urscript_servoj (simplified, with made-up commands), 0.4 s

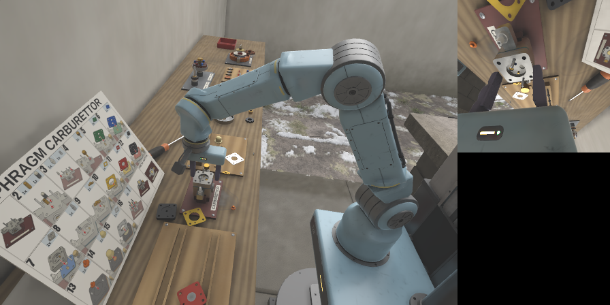R joints -18 29 -26 97 -3 67 58, 573 -2 86, 2 1 -100, 100 0 2, 56. Torso joints 432. Camera 450 539 579, 5 -80 -60, -99 -13 8
servoj([-0.3144, 0.5101, -0.4558, 1.6854, -0.0495, 1.1641, 1.0177])
rq_move(57)
set_torso([0.432])

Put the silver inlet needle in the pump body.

servoj([-0.3146, 0.5061, -0.4575, 1.6730, -0.0596, 1.1833, 1.0150])
